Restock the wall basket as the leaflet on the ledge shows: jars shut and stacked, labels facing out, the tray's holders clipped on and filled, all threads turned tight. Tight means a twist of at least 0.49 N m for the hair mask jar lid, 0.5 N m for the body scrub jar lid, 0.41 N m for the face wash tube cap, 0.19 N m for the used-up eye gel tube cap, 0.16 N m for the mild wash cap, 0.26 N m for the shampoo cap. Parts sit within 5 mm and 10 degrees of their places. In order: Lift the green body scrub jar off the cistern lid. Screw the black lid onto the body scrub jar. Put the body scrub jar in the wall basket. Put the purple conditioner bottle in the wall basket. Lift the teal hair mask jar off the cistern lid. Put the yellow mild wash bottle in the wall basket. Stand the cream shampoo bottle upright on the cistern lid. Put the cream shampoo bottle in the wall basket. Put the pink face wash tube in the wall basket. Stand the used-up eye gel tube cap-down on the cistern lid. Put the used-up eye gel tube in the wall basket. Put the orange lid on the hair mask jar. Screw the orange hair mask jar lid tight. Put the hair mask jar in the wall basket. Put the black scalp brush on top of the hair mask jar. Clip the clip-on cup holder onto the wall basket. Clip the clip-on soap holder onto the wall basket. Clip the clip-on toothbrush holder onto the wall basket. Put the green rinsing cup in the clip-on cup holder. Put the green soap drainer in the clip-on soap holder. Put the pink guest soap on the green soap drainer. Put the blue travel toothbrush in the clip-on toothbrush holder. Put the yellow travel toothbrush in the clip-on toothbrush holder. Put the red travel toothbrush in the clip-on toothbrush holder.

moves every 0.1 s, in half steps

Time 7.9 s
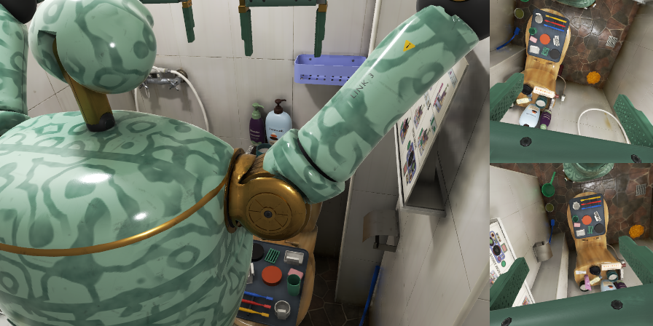C536 R511549404500600500403500525110e553518351 L449554455500600500403501523110e385521429

hold
B502503500
B506509499
B512518497
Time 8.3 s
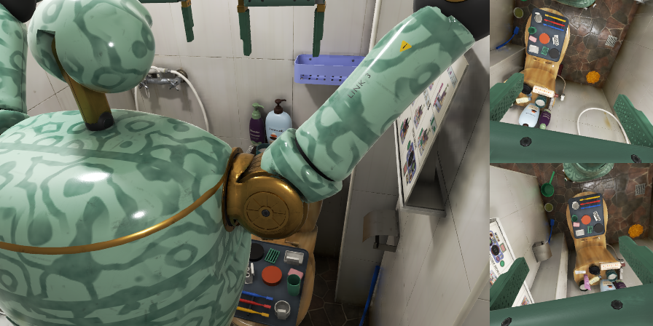C536 R510549406499600500403499525110e552518353 L448554456500600500403500523110e384521431

B518526496
B522532496
B525537496
B526539495
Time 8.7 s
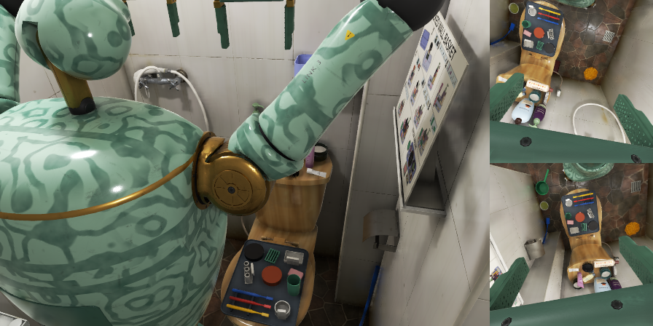C536 R500549417500600500403500526110e542518363 L438554468500600500403501524110e374521443

B526538495
B524535495
B521529496
B515522497
